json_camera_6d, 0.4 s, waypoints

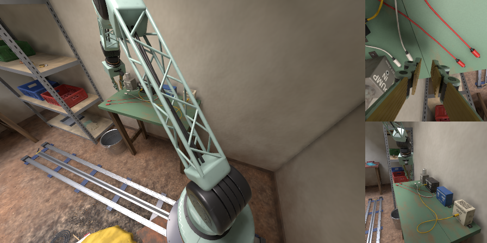R -533 -286 1026, -27 46 84, -69 51 -51, 24. Base. Camera 628, 0 -71 -70
{"arm": {"position": [-0.533, -0.286, 1.026], "rotation": [0.667, 0.722, -0.183, -0.694, 0.513, -0.506], "gripper": 0.024}, "base": [0.000, 0.000, 0.000]}

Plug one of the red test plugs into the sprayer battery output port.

{"arm": {"position": [-0.569, -0.274, 1.014], "rotation": [0.822, 0.569, -0.006, -0.440, 0.628, -0.642], "gripper": 0.024}, "base": [0.000, 0.000, 0.000]}
